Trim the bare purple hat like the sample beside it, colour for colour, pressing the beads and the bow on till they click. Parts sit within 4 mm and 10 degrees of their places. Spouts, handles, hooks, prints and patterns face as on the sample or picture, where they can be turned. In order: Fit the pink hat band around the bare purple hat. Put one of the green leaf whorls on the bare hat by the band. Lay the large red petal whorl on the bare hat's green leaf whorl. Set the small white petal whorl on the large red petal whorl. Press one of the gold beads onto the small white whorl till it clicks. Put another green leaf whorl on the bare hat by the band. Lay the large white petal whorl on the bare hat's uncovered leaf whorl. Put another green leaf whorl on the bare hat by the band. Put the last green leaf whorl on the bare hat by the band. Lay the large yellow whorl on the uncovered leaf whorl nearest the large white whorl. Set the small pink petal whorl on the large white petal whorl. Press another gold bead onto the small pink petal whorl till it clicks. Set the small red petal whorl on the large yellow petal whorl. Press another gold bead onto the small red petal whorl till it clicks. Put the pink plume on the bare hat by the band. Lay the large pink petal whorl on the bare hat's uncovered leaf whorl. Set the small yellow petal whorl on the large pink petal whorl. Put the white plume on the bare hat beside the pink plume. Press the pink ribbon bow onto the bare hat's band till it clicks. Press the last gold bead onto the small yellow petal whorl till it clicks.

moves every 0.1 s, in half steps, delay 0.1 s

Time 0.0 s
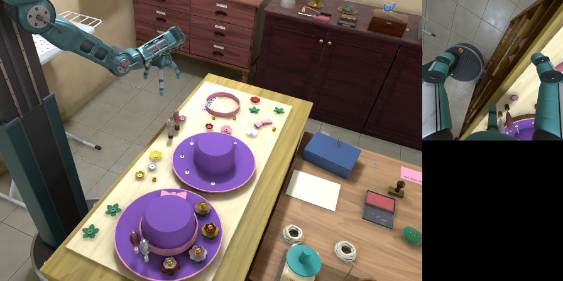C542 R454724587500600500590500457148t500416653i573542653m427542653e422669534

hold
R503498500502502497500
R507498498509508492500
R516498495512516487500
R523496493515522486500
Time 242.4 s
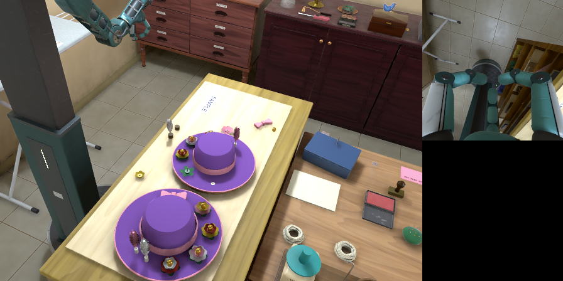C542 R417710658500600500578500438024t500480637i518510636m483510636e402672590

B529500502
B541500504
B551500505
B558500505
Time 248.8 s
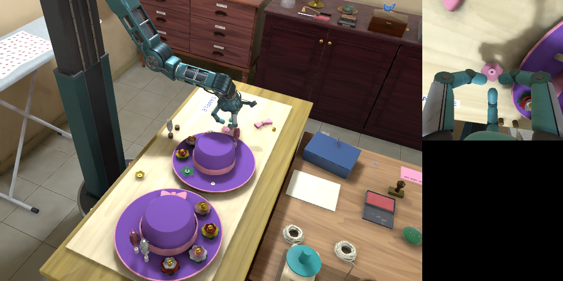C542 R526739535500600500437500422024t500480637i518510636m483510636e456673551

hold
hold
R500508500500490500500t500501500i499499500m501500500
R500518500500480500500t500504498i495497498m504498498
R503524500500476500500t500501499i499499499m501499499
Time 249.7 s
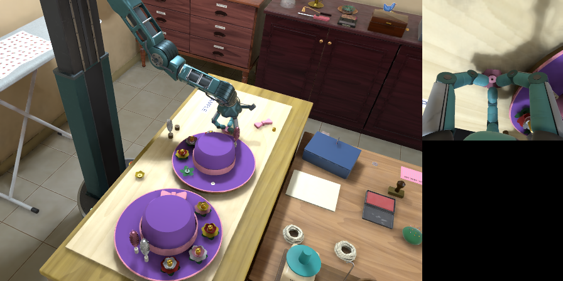C542 R526746535500600500452500412017t500483635i514508635m486508635e461669548

hold
hold
hold
hold
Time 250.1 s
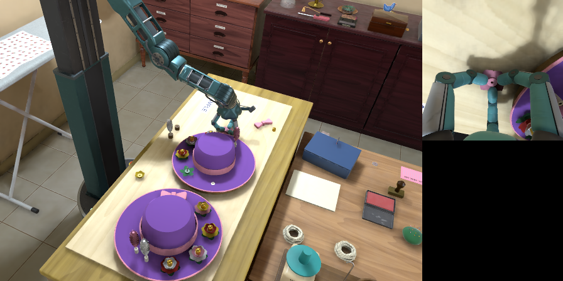C542 R526748535500600500452500412020t500482636i516509636m484509636e462668548

Rt500505500i496498500m504498500
hold
Rt500505500
Rt500504500i496498500m504498500
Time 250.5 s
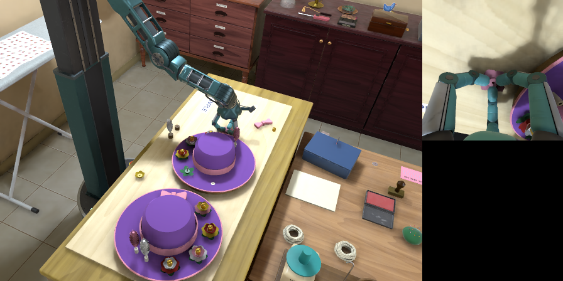C542 R526748535500600500452500412013t500486636i513508636m487507636e462668548

Rt500499500i500500501m500500501
Rt500501498i497498498m503498498
Rt500503497i495497496m505497496
Rt500505497i493496495m507496495
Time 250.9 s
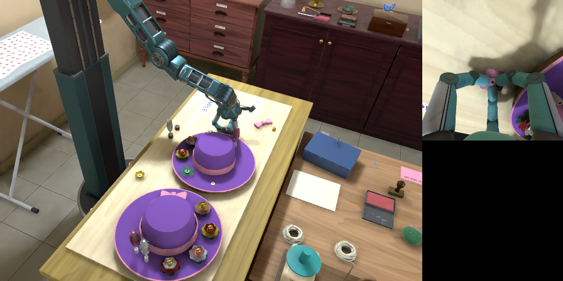C542 R526748535500600500452500412012t500486636i513507637m488507637e462668548

hold
hold
R498480499
R495458494500504500500
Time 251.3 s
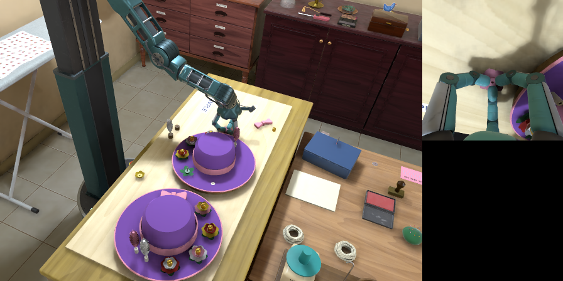C542 R526747535500600500452500412012t500486636i513507637m488507637e462668548

R485442476500514500500
R475432456500526500500
R468428446500532500500
R466430442500534500500
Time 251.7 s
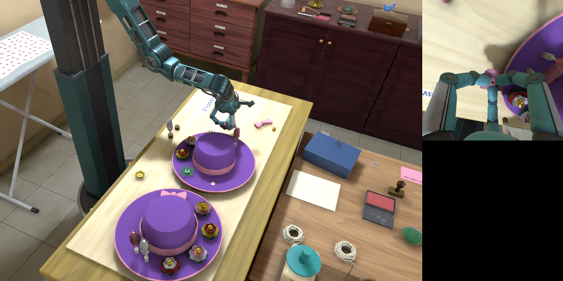C542 R523734529500600500440500420012t500486636i513507637m488507637e456673548

R466434439502536501500
R468436440502536501500
R466448442499536502500
R466460442499536502500
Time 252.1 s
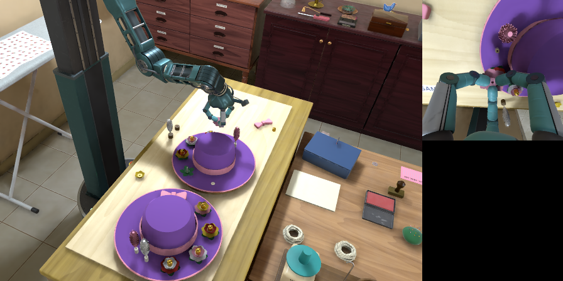C542 R515720516501600500421501438012t500486636i513507637m488507637e450675545

R466472442500536500500
R466482439500534500500
R466490439499534502500
R468494440499536502500
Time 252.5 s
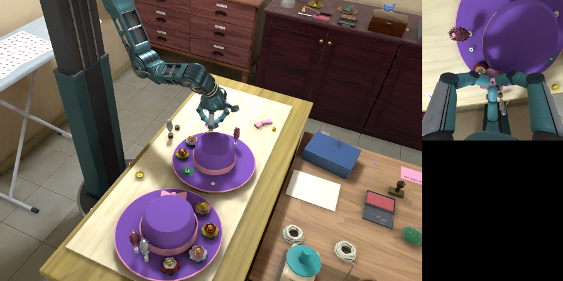C542 R507715503500600500408501461012t500486636i513507637m488507637e446675541

R466498442500536500500
R465500441500536500500
R466502439499536502500
R466502439499534502500
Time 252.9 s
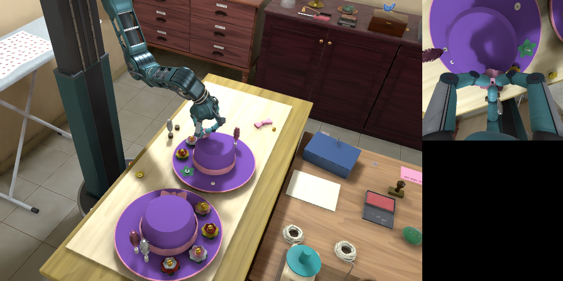C542 R500714491500600501401500487012t500486636i513507637m488507637e442675538

R466506439498534499500
R466510439498536499500
R465520441500536500500
R466530442499532502500
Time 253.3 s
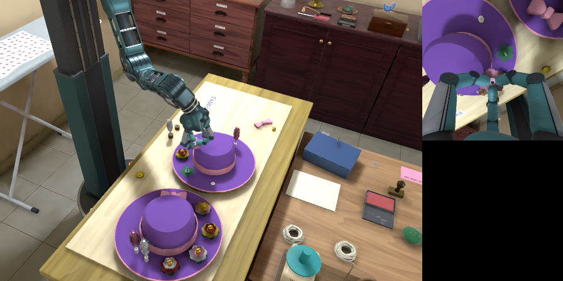C542 R492716477500600500401500514012t500486636i513507637m488507637e439674534

R475536456499524502500
R487536475497514500500
R494524491498506499500
hold
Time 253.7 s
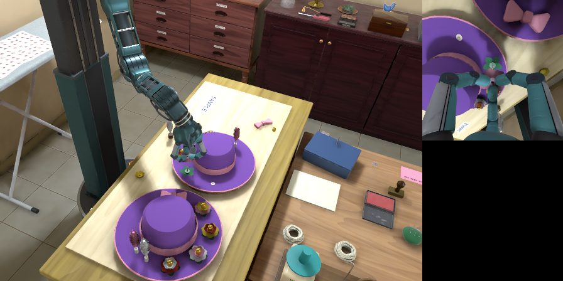C542 R487723469500600500404500529012t500486636i513507637m488507637e438673531

hold
hold
hold
R500522500
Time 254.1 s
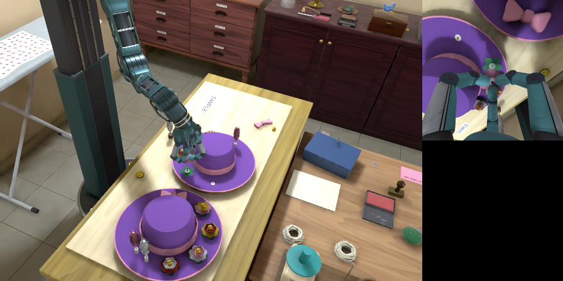C542 R487724470500600500404500529012t500486636i513507637m488507637e437674531

R503542500
R502546501
R501536498
R500530500
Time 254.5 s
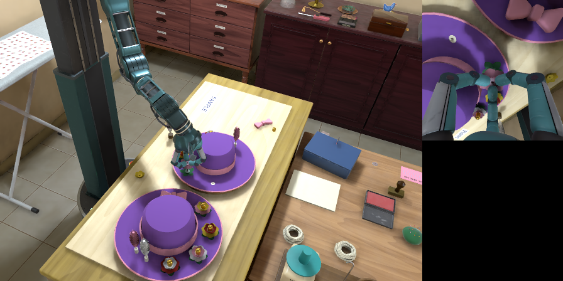C542 R488732469500600500404500529012t500486636i513507637m488507637e437674531

R500526500
R500526500
R500526500
R500518500
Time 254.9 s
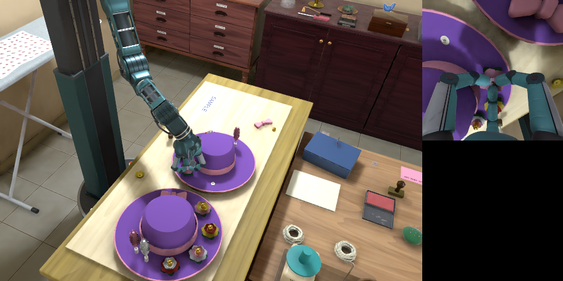C542 R488738469500600500404500529012t500486636i513507637m488507637e437673531

hold
hold
hold
Rt500503498i497498498m503498498
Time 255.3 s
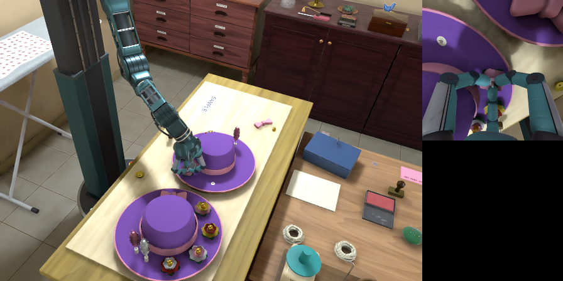C542 R488739469500600500404500529012t500486636i513507637m488507637e437673531

Rt500500499i499500500m501500500
Rt500499500i501501500m499501500
Rt500498500i502501500m498501500
Rt500497501i503502500m497502500
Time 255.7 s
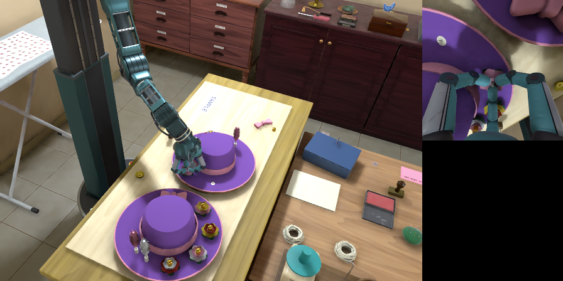C542 R488739469500600500404500529013t500486636i513507637m487507637e437673531

Rt500496500m497502500
hold
hold
R500490500
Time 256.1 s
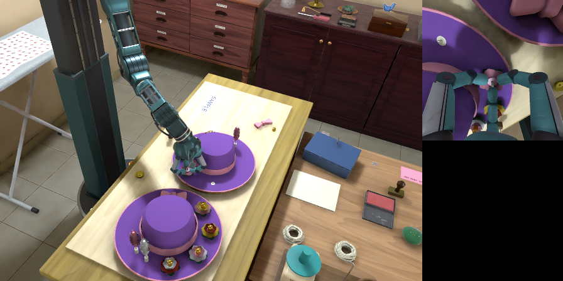C542 R488739469500600500404500529020t500482636i515509637m484509637e437673531

R500470500
R484460501500494500500
R456460499500486500500
R427474497500478500500
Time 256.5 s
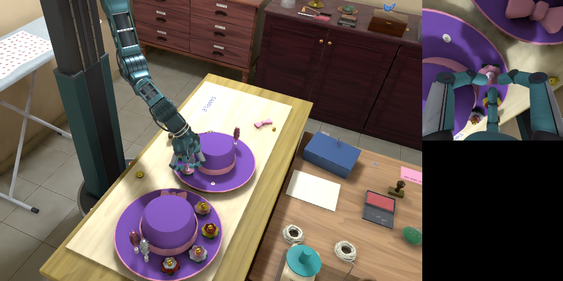C542 R485733469500600500403500526020t500481636i516509637m484509637e436674532

R408494496500472500500
R400510497502470501500
R398514498502470501500
R401514495502470501500
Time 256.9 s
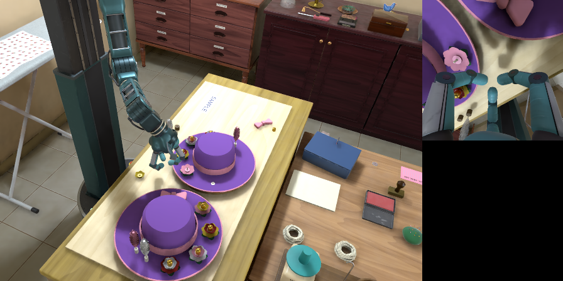C542 R465732469500600500400500506020t500481636i516509637m484509637e428677533

R402516496502472501500
R420520497500478500500
R448528499500486500500
R474526501
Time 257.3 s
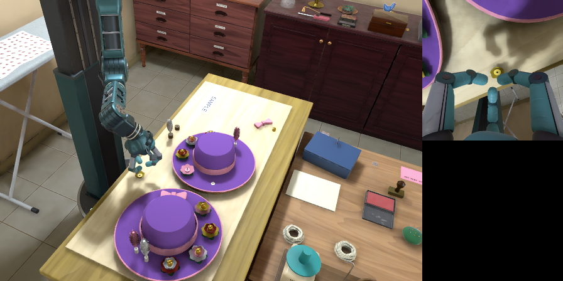C542 R447736468501600500401501487020t500481636i516509637m484509637e419678532

R492512501500498503500
hold
R501500498
hold
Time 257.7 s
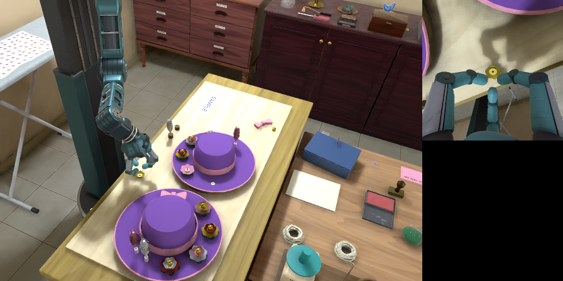C542 R445739469500600500401500485020t500481636i516509637m484509637e418678531

hold
hold
R501520498500494500500
R501540498500490500500
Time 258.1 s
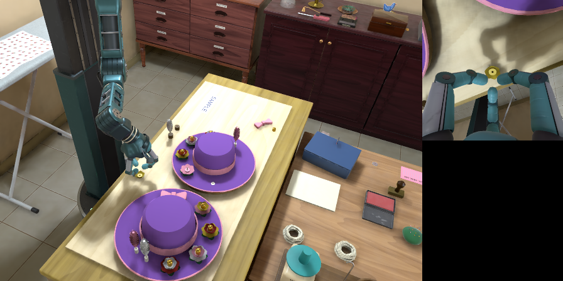C542 R445739468500600500401500485020t500481636i516509637m484509637e418677531

R500544497500492500500
R500536497
R500522500
hold
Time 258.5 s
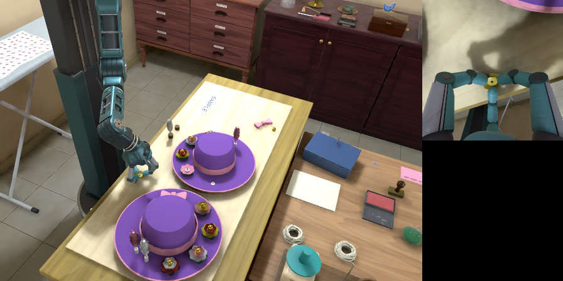C542 R445748468500600500402500480020t500481636i516509637m484509637e419676528

hold
hold
hold
hold
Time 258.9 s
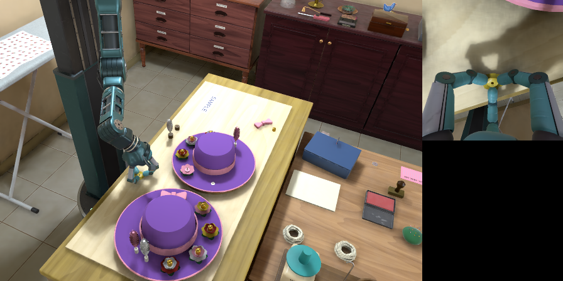C542 R445748468500600500402500480020t500481636i516509637m484509637e419676528

Rt500505500i495497500m505497500
hold
hold
Rt500504500m500500499
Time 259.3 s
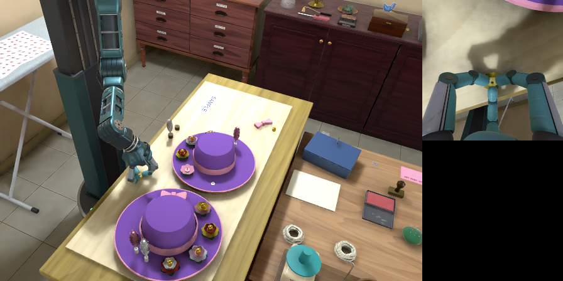C542 R445748468500600500402500480013t500485636i512507637m487507637e419676528

Rt500501499i497498498m503498498
Rt500502498i494497496m505497496
hold
hold
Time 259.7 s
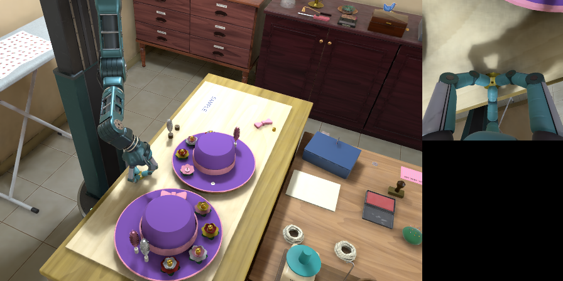C542 R445748468500600500402500480012t500486636i512507637m487507636e419676528

R503482500t500503498i494497496m506497497
R512462501500502500500i494496495
R539450502500508500500
R568450504500512500500m506497496
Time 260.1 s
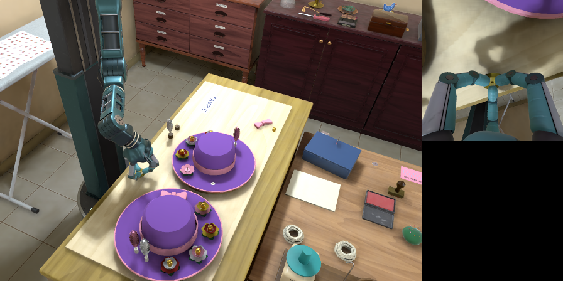C542 R447743468500600500402500482012t500486636i512507637m488507637e419676529

R585450504500516500500
R592454504500518500500
R595456504500520500500
R593458503500520500500
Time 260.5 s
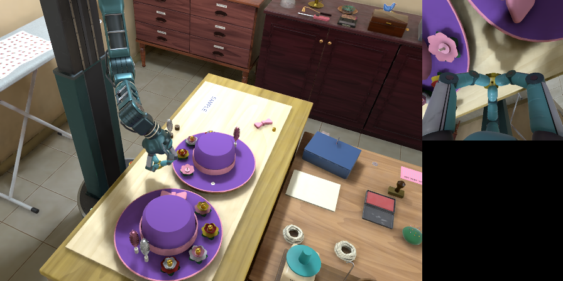C542 R465732469500600500400500494012t500486636i512507637m488507637e426676530

R590458503500520497500
R585464504500520497500
R566482502500516500500
R543504503500510500500
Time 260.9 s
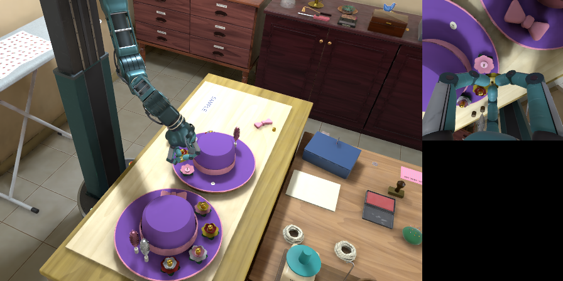C542 R484724469500600500400500509012t500486636i512507637m488507637e435673529

R519508502
R504504501
hold
hold
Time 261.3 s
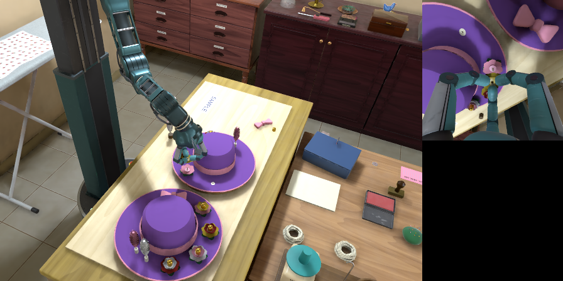C542 R488725469500600500401500512012t500486636i512507637m488507637e438672529

hold
hold
R500524500
R499546502
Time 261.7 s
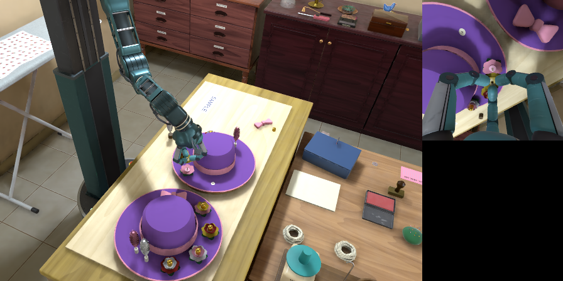C542 R488726469500600500401500512012t500486636i512507637m488507637e438672529

R499546502
R499534502
R500528500
R500528500
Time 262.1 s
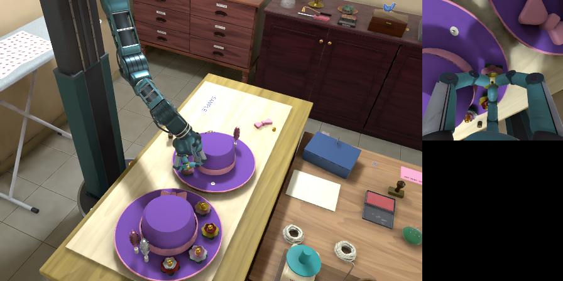C542 R488735470500600500401500512012t500486636i512507637m488507637e438672529

R500518500
hold
hold
Rt500503498i495497497m504498497
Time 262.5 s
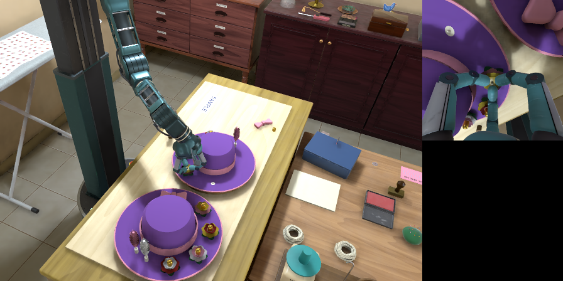C542 R488738469500600500401500512012t500485636i512507637m488507637e438672528

Rt500501499i498499499m502499499
Rt500499500i501500500m499500500
Rt500498500i501501500m499501500
Rt500497500i502501500m498501500
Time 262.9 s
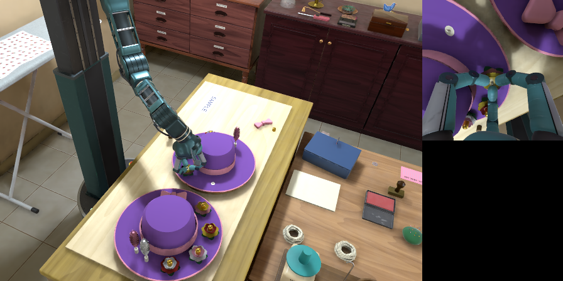C542 R488738469500600500401500512012t500485636i512507637m488507637e438672529

Rt500497500i503502500m497502500
R500500500
hold
R500496500
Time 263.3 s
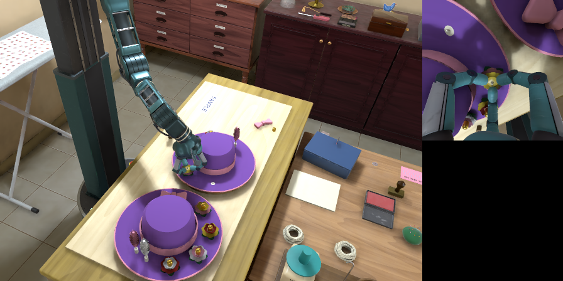C542 R487738469500600500401500512019t500482636i515509637m485509636e438672529

R500480500
R500464500i501501500
R500460500
R500464500
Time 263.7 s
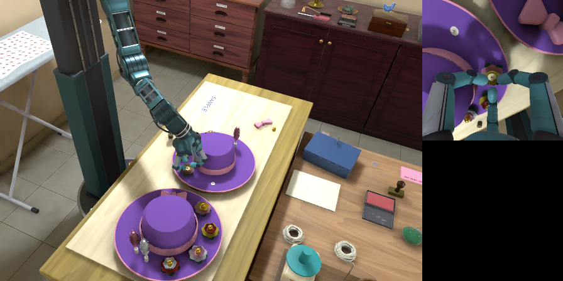C542 R488733469500600500401500512020t500482636i516509637m484509637e437672529

R500478500
hold
hold
hold
hold
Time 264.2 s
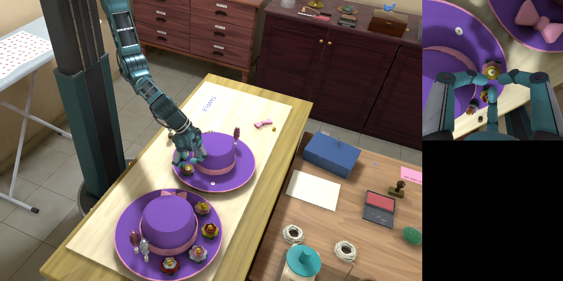C542 R487729469500600500401500512020t500482636i516509637m484509637e437672529

R496484509
R490468523500498500500
R483456545500494500500
R478454566500492500500
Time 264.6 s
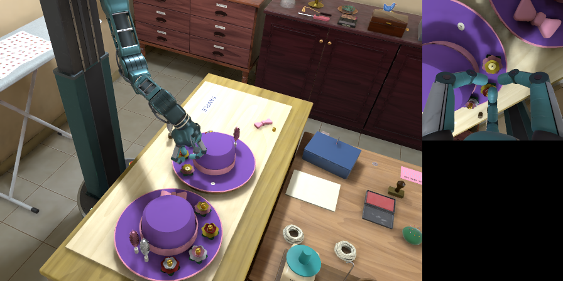C542 R486724473500600500401500511020t500482636i516509637m484509637e436674531

R470466583500490500500
R466482592502488501500
R465492596502486501500
R466494595502486501500
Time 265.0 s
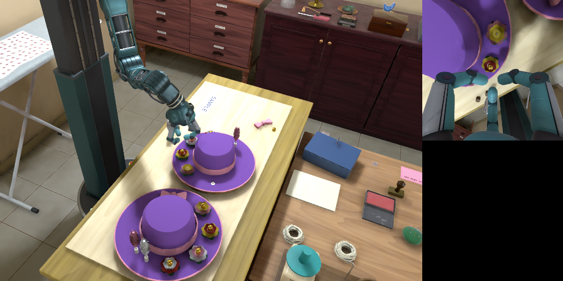C542 R480718490501600499400501503020t500482636i516509637m484509637e431681543

R464496593502486501500
R464494593502484501500
R464496593502482501500
R468500586502482501500
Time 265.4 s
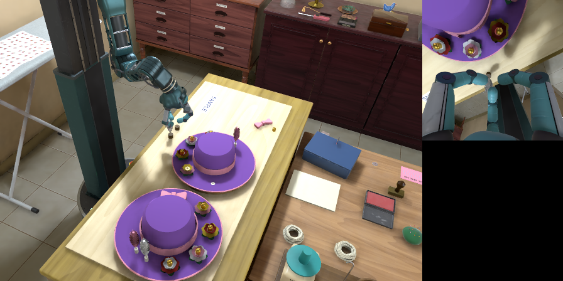C542 R473717511500600499400500491020t500482636i516509637m484509637e423687558

R477512563502486501500
R487520538502492501500
R494516515
hold
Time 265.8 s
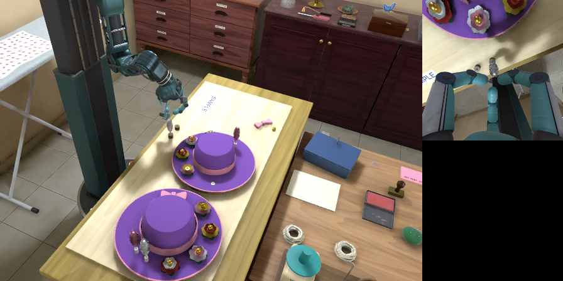C542 R468719523500600500402500483020t500482636i516509637m484509637e416688568

R501502498
hold
hold
hold
R501524498t500496500i503502500m496502500
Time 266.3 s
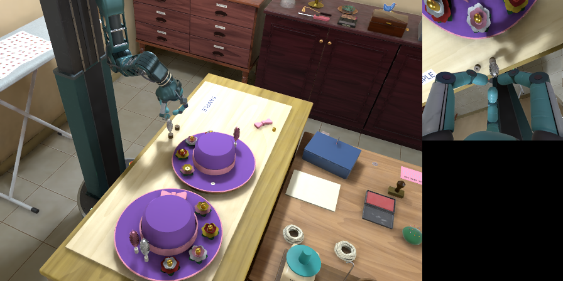C542 R468720523500600500402500483020t500482636i516509637m484509637e416688569

R501546498
R500556500
R500554500
R500548500
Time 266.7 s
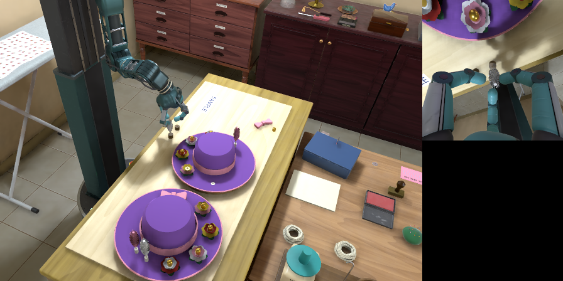C542 R468729523500600500402500483028t500478636i519511637m481511637e414688571

R500538500
R500522500
hold
hold
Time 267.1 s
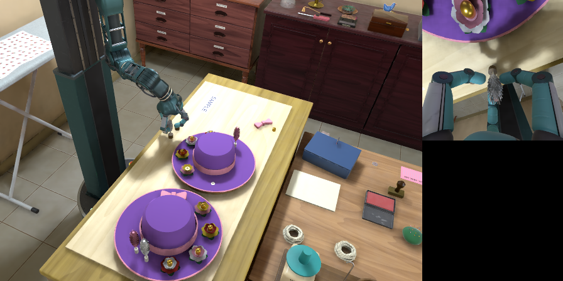C542 R468736523500600500402500483028t500478636i519511637m481511637e413689572

hold
R500500500
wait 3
Rt500505500i495497500m504497500
hold
Rt500505500m505497500
Rt500504500i495497499m505497499
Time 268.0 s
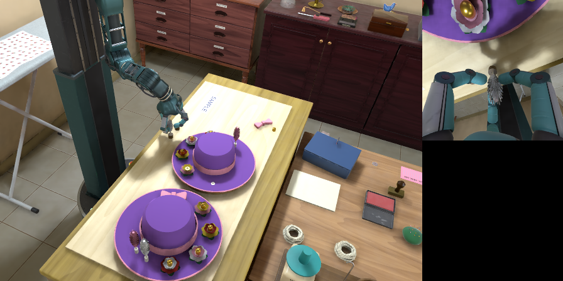C542 R468736523500600500402500483022t500481636i516509637m483510637e413689573

Ri495497500m505497500
Rt500503500i498499500m502499500
Rt500504500i500500499m500500499
Rt500504500m499500499
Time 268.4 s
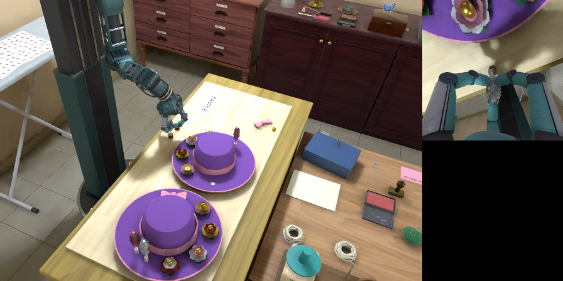C542 R468736523500600500402500483014t500485636i513508638m487508637e413689572

Rt500501499i495497497m505497497
Rt500503496i489494494m510494494
Rt500507494i485492490m515492490
Rt500508494
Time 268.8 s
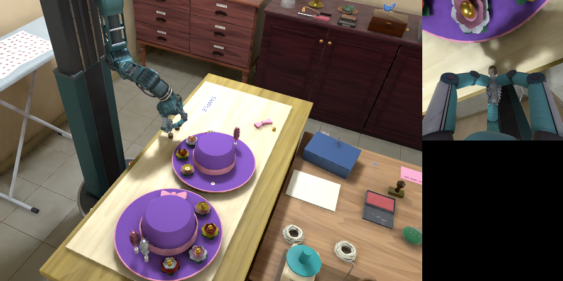C542 R468736523500600500402500483012t500487636i513507637m487507636e413689572

hold
hold
R500476500
R506452499500498500500
